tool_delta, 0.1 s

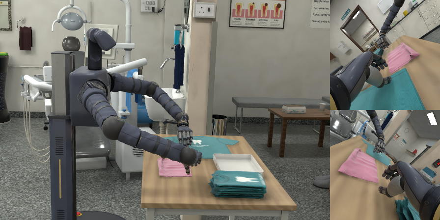R 129 647 1810, 10 86 49, 17 -50 85, 31, tips 15 23 125, 21 70 126, 4 70 125, -13 71 122, -28 72 109. L 109 654 2138, 2 85 -53, -4 53 85, 32, tips 15 -23 124, 21 -70 125, 4 -70 125, -12 -71 121, -28 -73 109. Base. Camera 705, 1 21 98, 100 -3 0

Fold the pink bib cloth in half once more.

R496499503500501499501t500500500i500500500m500499501l500500500 L497502501501501502501t500500500i500500500m500500500r500500500l500500500 B500500500
